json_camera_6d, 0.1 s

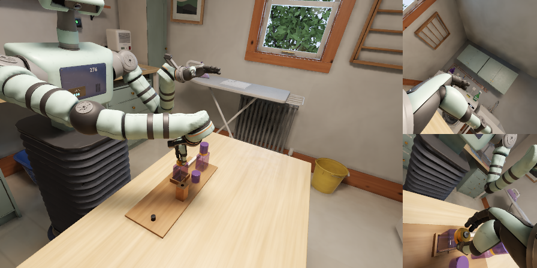R -71 89 721, -9 88 46, -35 -46 82, 32, tips 13 17 105, 20 61 105, 5 61 106. L 18 -222 737, 42 39 -82, -90 29 -32, 81, tips 13 10 103, 18 -89 104, 3 -89 105. Camera 518, 10 -88 -46
{"right": {"position": [-0.071, 0.089, 0.721], "rotation": [-0.933, 0.084, -0.350, -0.348, -0.460, 0.817], "gripper": 0.032, "thumb": [0.013, 0.017, 0.105], "index": [0.020, 0.061, 0.105], "middle": [0.005, 0.061, 0.106]}, "left": {"position": [0.018, -0.222, 0.737], "rotation": [-0.111, -0.873, -0.475, -0.902, 0.290, -0.322], "gripper": 0.081, "thumb": [0.013, 0.010, 0.103], "index": [0.018, -0.089, 0.104], "middle": [0.003, -0.089, 0.105]}}

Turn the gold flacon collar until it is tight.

{"right": {"position": [-0.070, 0.089, 0.721], "rotation": [-0.933, 0.085, -0.351, -0.349, -0.460, 0.816], "gripper": 0.030, "thumb": [0.013, 0.019, 0.105], "index": [0.020, 0.061, 0.105], "middle": [0.005, 0.059, 0.105]}, "left": {"position": [0.018, -0.222, 0.737], "rotation": [-0.110, -0.873, -0.476, -0.902, 0.289, -0.321], "gripper": 0.081, "thumb": [0.013, 0.010, 0.103], "index": [0.018, -0.089, 0.104], "middle": [0.003, -0.089, 0.105]}}
